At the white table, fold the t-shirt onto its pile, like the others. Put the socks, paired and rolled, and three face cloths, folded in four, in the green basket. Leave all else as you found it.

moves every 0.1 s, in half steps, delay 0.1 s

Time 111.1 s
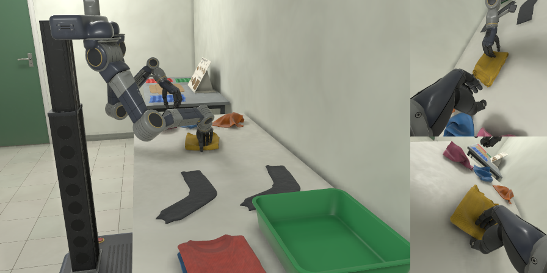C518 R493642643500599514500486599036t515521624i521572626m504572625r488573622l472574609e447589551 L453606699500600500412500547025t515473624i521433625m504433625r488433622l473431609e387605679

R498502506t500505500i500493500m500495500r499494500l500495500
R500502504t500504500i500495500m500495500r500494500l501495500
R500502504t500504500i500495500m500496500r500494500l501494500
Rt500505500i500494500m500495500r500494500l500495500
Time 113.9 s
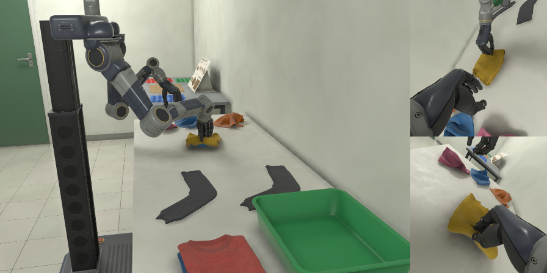C518 R493631649500599512500488599001t514535625i522550626m503551626r487548622l472549609e453585553 L453606699500600500412500547025t515473624i521433625m504433625r488433622l473431609e387605679

R499440521496498500500
R499438521496500500500r500499500
R498436522496500500500
R498434522496500500500
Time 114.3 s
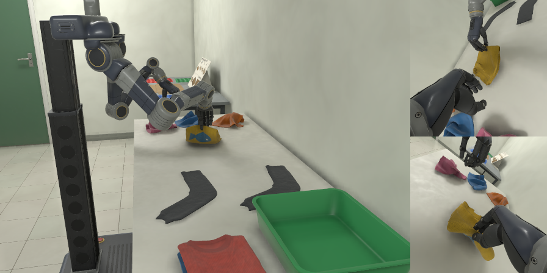C518 R493618654500600508499492600001t514535625i522550626m503551626r487548622l472549609e461579556 L453606699500600500412500547025t515473624i521433625m504433625r488433622l473431609e387605679

R499436521e535460520
R501436517497500501500i496474486
R500438514494500501500
R500440514
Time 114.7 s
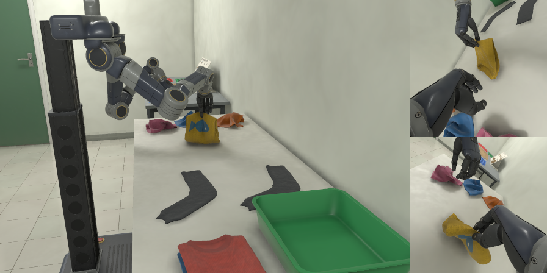C518 R493604658500600505499495600001t514535625i522550626m503551626r487547622l472549609e469570560 L453606699500600500412500547025t515473624i521433625m504433625r488433622l473431609e387605679

R500444512496500500500
R500448507
R500452504497500501500
R500458500497500501500e516468508
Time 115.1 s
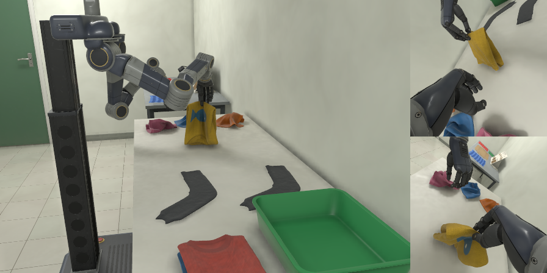C518 R494593661500600502499498600001t514535625i522550626m503551626r487547622l472549609e474563564 L453606699500600500412500547025t515473624i521433625m504433625r488433622l473431609e387605679

R500466500
R500480500
hold
hold
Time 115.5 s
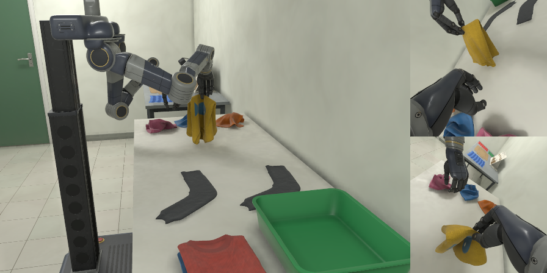C518 R494585662499600500499500600001t514535625i522550626m503551626r487547622l472549609e476558565 L453606699500600500412500547025t515473624i521433625m504433625r488433622l473431609e387605679

hold
hold
hold
hold
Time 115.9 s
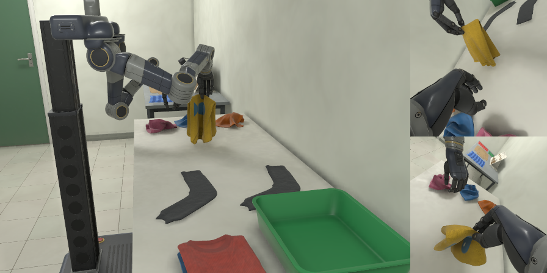C518 R494585662499600500499500600001t514535625i522550626m503551626r487547622l472549609e476558565 L453606699500600500412500547025t515473624i521433625m504433625r488433622l473431609e387605679

hold
hold
hold
hold
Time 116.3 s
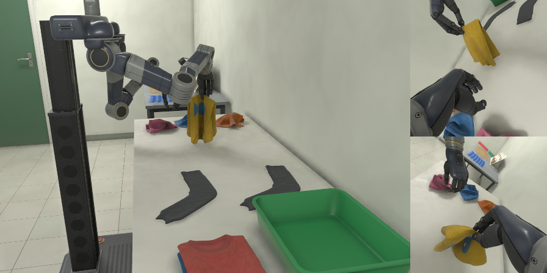C518 R494585662499600500499500600001t514535625i522550626m503551626r487547622l472549609e476558565 L453606699500600500412500547025t515473624i521433625m504433625r488433622l473431609e387605679

hold
hold
hold
hold
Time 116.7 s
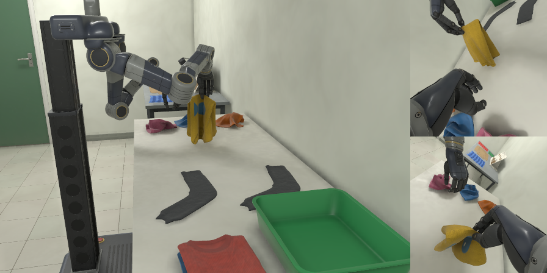C518 R494585662499600500499500600001t514535625i522550626m503551626r487547622l472549609e476558565 L453606699500600500412500547025t515473624i521433625m504433625r488433622l473431609e387605679

hold
hold
hold
hold
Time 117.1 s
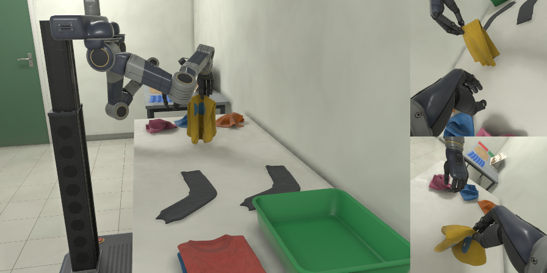C518 R494585662499600500499500600001t514535625i522550626m503551626r487547622l472549609e476558565 L453606699500600500412500547025t515473624i521433625m504433625r488433622l473431609e387605679

hold
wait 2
B500499500
B500494500
B500485500
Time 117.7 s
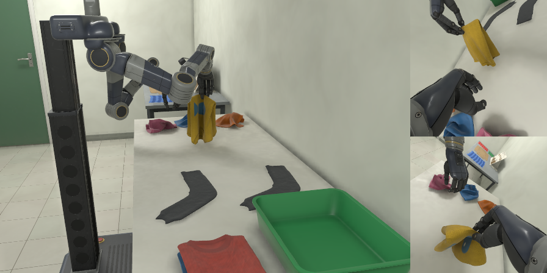C518 R494585662499600500499500600001t514535625i522550626m503551626r487547622l472549609e476558565 L453606699500600500412500547025t515473624i521433625m504433625r488433622l473431609e387605679

B500476500
B500468500
R499498490500500500500 B500460500
B500453500
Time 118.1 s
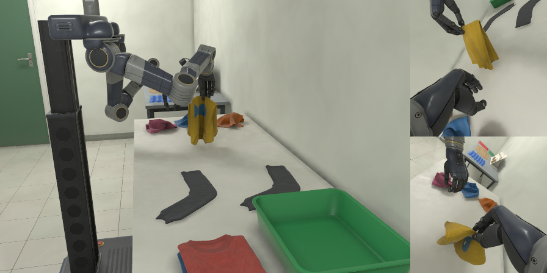C518 R495585655499600500499500600001t514535625i522550626m503551626r487547622l472549609e478558555 L454606692500600500412500547025t515473624i521433625m504433625r488433622l473431609e388605669

B500447500
B500443500
B500439500
B500435500
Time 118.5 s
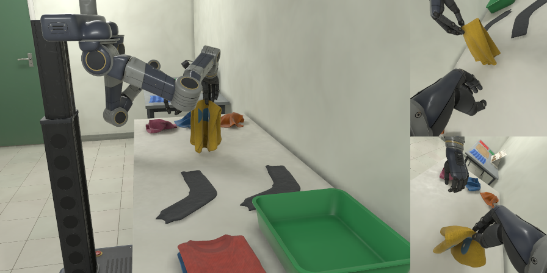C518 R499585633499600500499500600001t514535625i522550626m503551626r487547622l472549609e482558533 L458606670500600500412500547025t515473624i521433625m504433625r488433622l473431609e392605647

B500433500
B500432501
B500432500
B500434500
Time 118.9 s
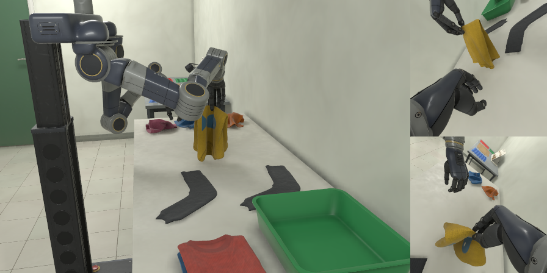C518 R505585600499600500499500600001t514535625i522550626m503551626r487547622l472549609e487558504 L464606637500600500412500547025t515473624i521433625m504433625r488433622l473431609e398605617

B500436500
B500439500
B500444500
B500450500
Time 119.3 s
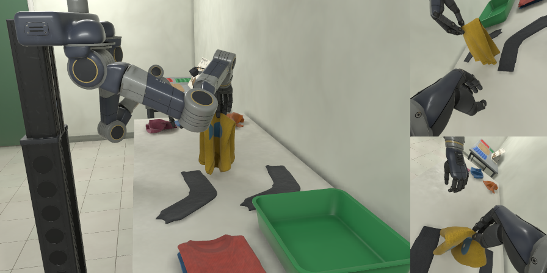C518 R510585571499600500499500600001t514535625i522550626m503551626r487547622l472549609e492558475 L469606609500600500412500547025t515473624i521433625m504433625r488433622l473431609e403605589

B500456500
B500463500
B500471500
B500479500
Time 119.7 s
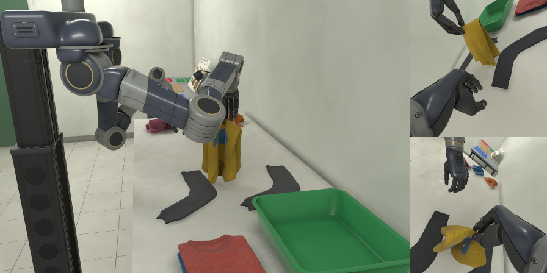C518 R514585551499600500499500600001t514535625i522550626m503551626r487547622l472549609e496558456 L472606588500600500412500547025t515473624i521433625m504433625r488433622l473431609e406605569

B500487500
hold
hold
B500500500
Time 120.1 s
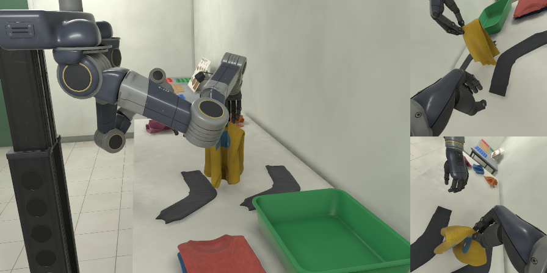C518 R515585545499600500499500600001t514535625i522550626m503551626r487547622l472549609e497558449 L473606582500600500412500547025t515473624i521433625m504433625r488433622l473431609e407605563

hold
hold
hold
hold
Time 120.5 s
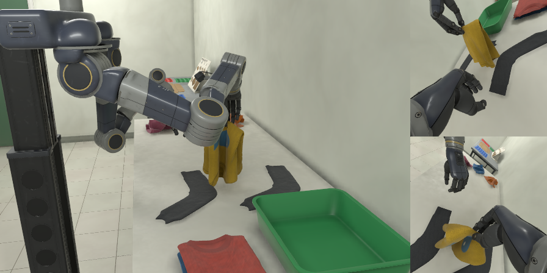C518 R515585546499600500499500600001t514535625i522550626m503551626r487547622l472549609e497558449 L473606583500600500412500547025t515473624i521433625m504433625r488433622l473431609e407605563

hold
hold
hold
hold
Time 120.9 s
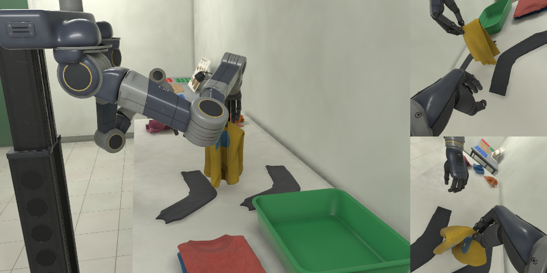C518 R515585545499600500499500600001t514535625i522550626m503551626r487547622l472549609e497558449 L473606583500600500412500547025t515473624i521433625m504433625r488433622l473431609e407605563

hold
hold
hold
hold
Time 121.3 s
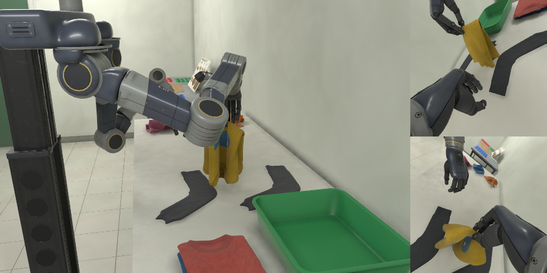C518 R515585545499600500499500600001t514535625i522550626m503551626r487547622l472549609e497558449 L473606583500600500412500547025t515473624i521433625m504433625r488433622l473431609e407605563

hold
hold
hold
hold
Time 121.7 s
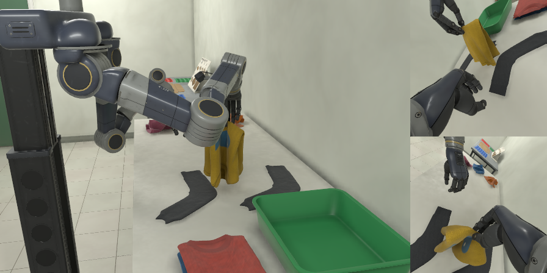C518 R515585545499600500499500600001t514535625i522550626m503551626r487547622l472549609e497558449 L473606583500600500412500547025t515473624i521433625m504433625r488433622l473431609e407605563

hold
hold
hold
hold
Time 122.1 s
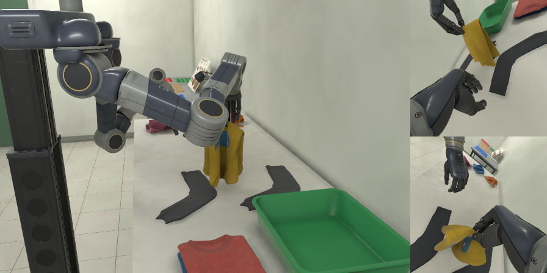C518 R515585545499600500499500600001t514535625i522550626m503551626r487547622l472549609e497558449 L473606583500600500412500547025t515473624i521433625m504433625r488433622l473431609e407605563

hold
hold
hold
hold
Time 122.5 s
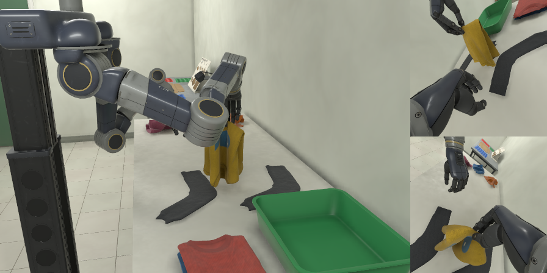C518 R515585545499600500499500600001t514535625i522550626m503551626r487547622l472549609e497558449 L473606583500600500412500547025t515473624i521433625m504433625r488433622l473431609e407605563

hold
hold
hold
hold
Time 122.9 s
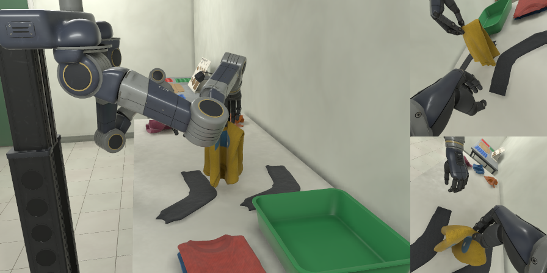C518 R515585545499600500499500600001t514535625i522550626m503551626r487547622l472549609e497558449 L473606583500600500412500547025t515473624i521433625m504433625r488433622l473431609e407605563

hold
hold
hold
hold
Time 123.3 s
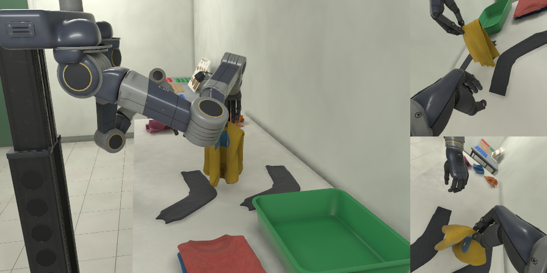C518 R515585545499600500499500600001t514535625i522550626m503551626r487547622l472549609e497558449 L473606583500600500412500547025t515473624i521433625m504433625r488433622l473431609e407605563

hold
hold
hold
hold
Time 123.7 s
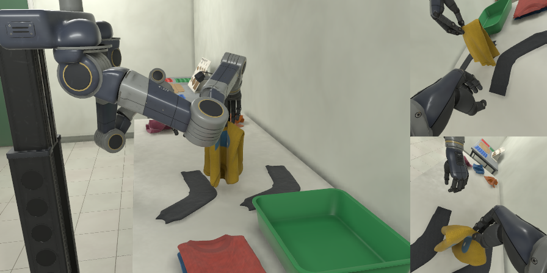C518 R515585545499600500499500600001t514535625i522550626m503551626r487547622l472549609e497558449 L473606583500600500412500547025t515473624i521433625m504433625r488433622l473431609e407605563

hold
hold
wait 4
Le508500495
hold
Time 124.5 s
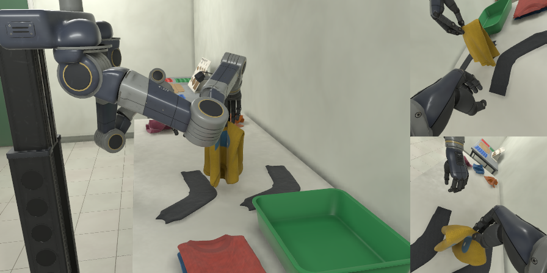C518 R515585545499600500499500600001t514535625i522550626m503551626r487547622l472549609e497558449 L473606583500600500412500547025t515473624i521433625m504433625r488433622l473431609e407605563

hold
Le506500494
hold
hold
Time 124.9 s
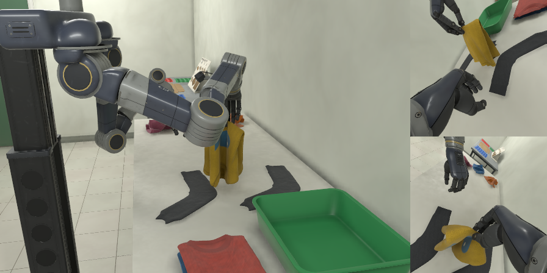C518 R515585545499600500499500600001t514535625i522550626m503551626r487547622l472549609e497558449 L473606583500600500411500546025t515473624i521433625m504433625r488433622l473431609e409605561

Le508500495
hold
Re492522512
Re480548528
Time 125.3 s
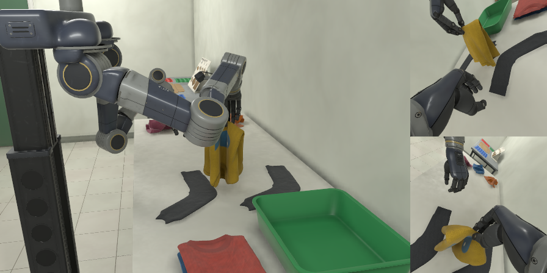C518 R515585545499600500499500600001t514535625i522550626m503551626r487547622l472549609e497558449 L473606583500600500412500547025t515473624i521433625m504433625r488433622l473431609e410605560

Re474556538
Re471552541
Re472546544
Re471542546
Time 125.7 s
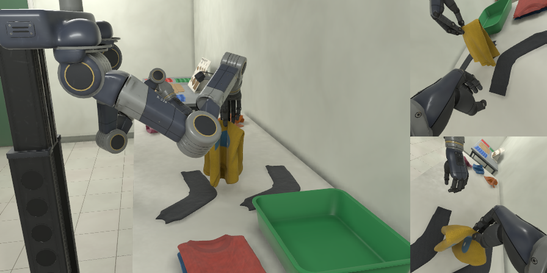C518 R515585545499600500499500600001t514535625i522550626m503551626r487547622l472549609e492569457 L473606583500600500412500547025t515473624i521433625m504433625r488433622l473431609e410605560

Re470536547
Re468530546
Re468526546
Re470524547
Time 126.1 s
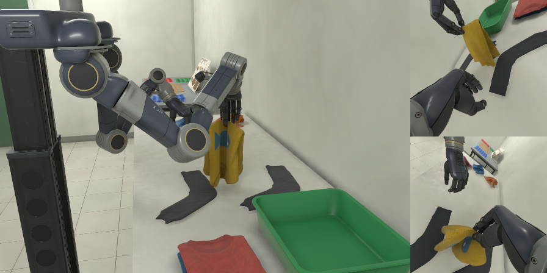C518 R515585545499600500499500600001t514535625i522550626m503551626r487547622l472549609e485577467 L473606583500600500412500547025t515473624i521433625m504433625r488433622l473431609e410605560

Re469518549
Re469514549
Re470510547
Re470506547
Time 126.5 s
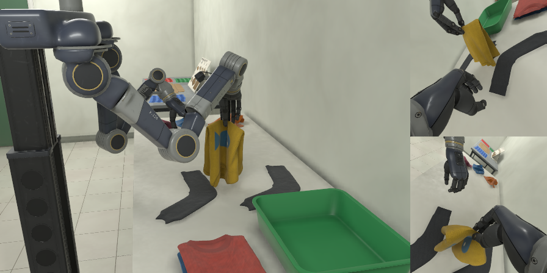C518 R515585545499600500499500600001t514535625i522550626m503551626r487547622l472549609e478582477 L473606583500600500412500547025t515473624i521433625m504433625r488433622l473431609e410605560

Re470502547
Re470500547
Re470496547
Re470492547
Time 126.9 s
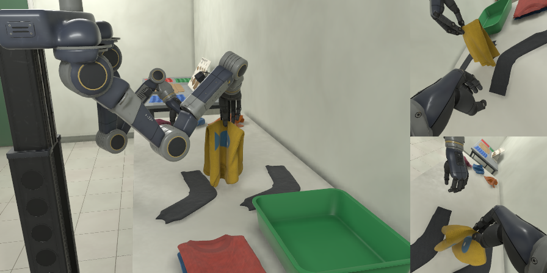C518 R515585545499600500499500600001t514535625i522550626m503551626r487547622l472549609e471583488 L473606583500600500412500547025t515473624i521433625m504433625r488433622l473431609e410605560

Re471490546
Re473486547
Re473482547
Re471478546
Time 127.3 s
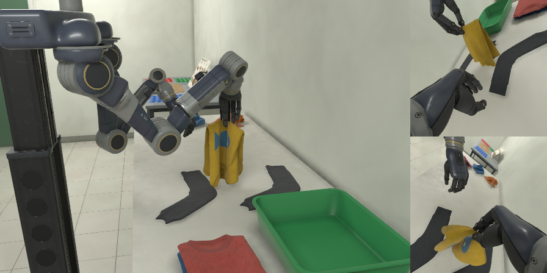C518 R515585545499600500499500600001t514535625i522550626m503551626r487547622l472549609e464581498 L473606583500600500412500547025t515473624i521433625m504433625r488433622l473431609e410605560

Re473474547
Re474472545
Re475468543
Re474464540
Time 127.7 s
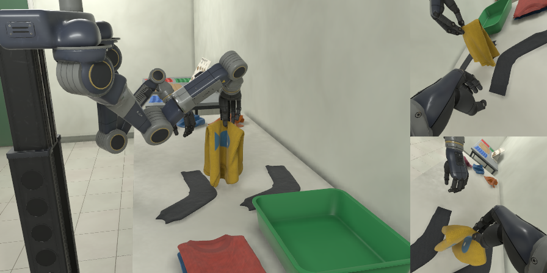C518 R515585546499600500499500600001t514535625i522550626m503551626r487547622l472549609e457576508 L473606583500600500412500547025t515473624i521433625m504433625r488433622l473431609e410605560

R495496492498508499500e475478529 L497498493
R492494486499518497500e475500513 L493500488
R488494481499524497500 L492500483500502500500
R488494478500526500500 L491498480
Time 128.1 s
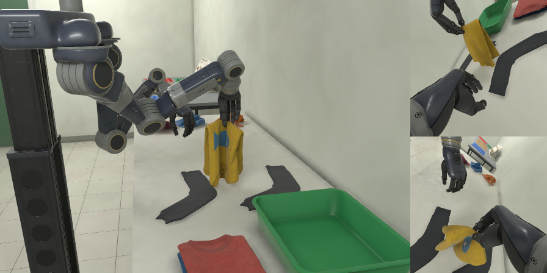C518 R514584544500600500506500600001t514535625i522550626m503551626r487547622l472549609e452572514 L473606582500600500412500547025t515473624i521433625m504433625r488433622l473431609e409605560

R489492476500526500500 L491498480
R489492476500526500500 L493498481
R487494475500526500500 L491500480500502500500
R487494473500528500500 L491500477
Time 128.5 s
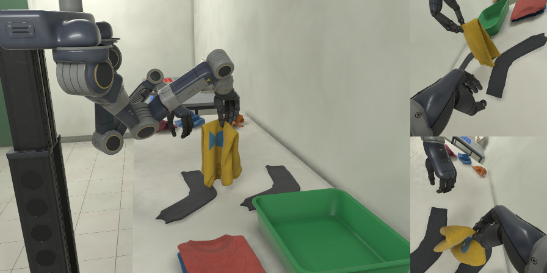C518 R512583540500600500523500597001t514535625i522550626m503551626r487547622l472549609e447575514 L471606579500600500412500547025t515473624i521433625m504433625r488433622l473431609e406605558

R486492470500530500500 L492498476500502500500
R484492469498530499500e475508498 L492498476
R486492470500530500500 L490500475500502500500
R487494468500530500500 L491500473
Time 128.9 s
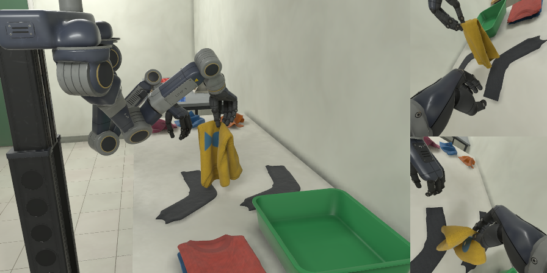C518 R509582534500600500547500589001t513535625i522550626m503551626r487547622l472549609e441578513 L470606573500600500413500549025t515473624i521433625m504433625r488433622l473431609e403605555

R487494465499532502500 L494500472501502498500
R485492464500532500500 L492500471
R486492463500532500500 L492500471500502500500
R486494463500532500500 L493500470500504500500
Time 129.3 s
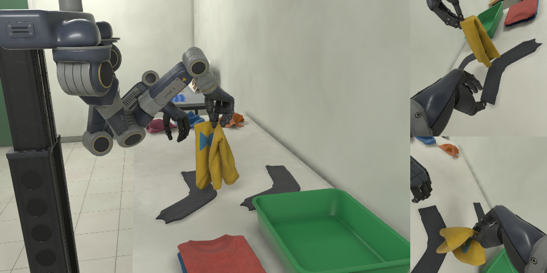C518 R506580527500600500567500575001t513535625i522550626m503551626r487547622l472549609e436581512 L468606568500600500413500550025t515473624i521433625m504433625r488433622l473431609e398604552

R488494464498534499500e479506496 L493500470
R487494461497534501500 L493500470500502500500
R487494461499534502500 L493500470500502500500e476494501
R487494461500534500500 L494500468
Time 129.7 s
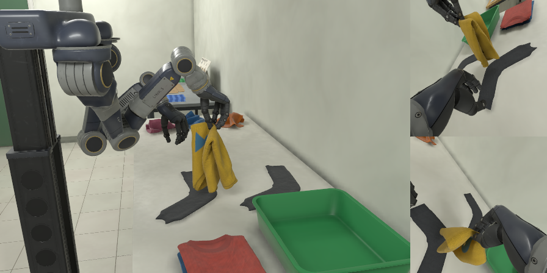C518 R504579518500600499584500555001t512535625i522550626m503551626r487547622l472549609e432583510 L467607561500600500414500552025t515473624i521433625m504433625r488433622l473431609e394603550

R487494461500534500500 L494500468500502500500
R488494459500534500500 L494500468500504500500
R489496458500536500500 L495500466
R489496458498536499500 L497500467498502499500
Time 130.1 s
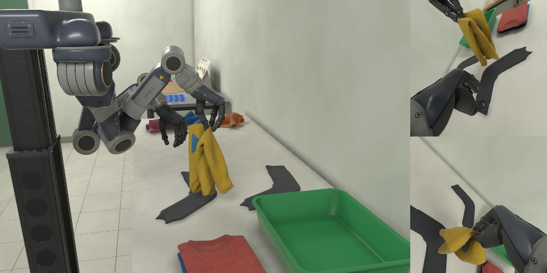C518 R501578510500600500595500531001t512535625i522550626m503552626r487547622l472549609e429584508 L466607555500600500415500553025t515473624i521433625m504433625r488433622l473431609e389601551

R488496459498536499500e482496503 L495502466498502499500
R488496459500534500500e476484515 L495502466500502500500
R491496459500534500500e483486513 L496500469500502500500
R492496460500536500500e486488510 L496500469500502500500
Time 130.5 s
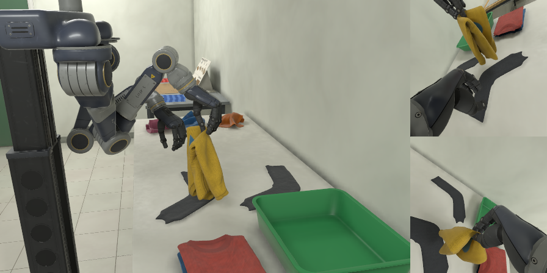C518 R499578501500600500600500503001t511535625i522550626m503552627r487547622l472549609e424584509 L466607547500600500416500555025t515473624i521433625m504433625r488433622l473431609e385600551

R492498457499536502500e484484514 L497500467500504500500
R492498457499534502500e488486511 L499500468
R492498460500534500500e497494505 L497500467
R492498460498534499500e503500502 L497500467500502500500
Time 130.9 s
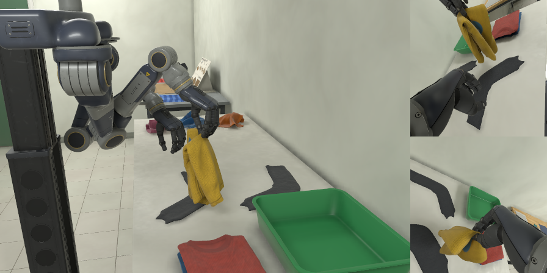C518 R497577491499600500597501476001t510535624i522550625m503553627r487547622l472549609e422581511 L465607541500600500417500556025t515473624i521433625m504433625r488433622l473431609e383600553

R492498460498534499500e506500502 L499500468
R494498461500534500500e508498503 L499502471501502498500
R494498461500534500500e505488510 L498502470499504497500
R493498462500532500500e498478518 L498500470
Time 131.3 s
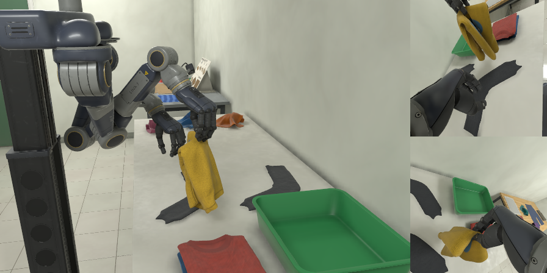C518 R496577483500600500588500452001t510535624i522549625m503553627r487547622l472549609e423581512 L465608534500600500418500558025t515473624i521433625m504433625r488433622l473431609e383600555

R495498463500532500500e501480517 L497500472500502500500
R496500465500532500500 L498500473
R496500465500530500500 L500500474500502500500
R495500466498530499500 L500500474
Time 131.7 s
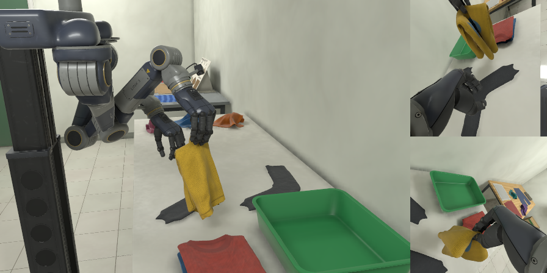C518 R496577475500600500573500431000t509536624i521549625m503553627r487547622l472549609e424577515 L465608528500600500419500559025t515473624i521433625m504433625r488433622l473431609e384600557

R496500469500530500500m502484491 L499502476500502500500
R496500469500530500500 L498500477500502500500
R498500470499528502500 L498500477
R497500472499526502500 L500500478500502500500
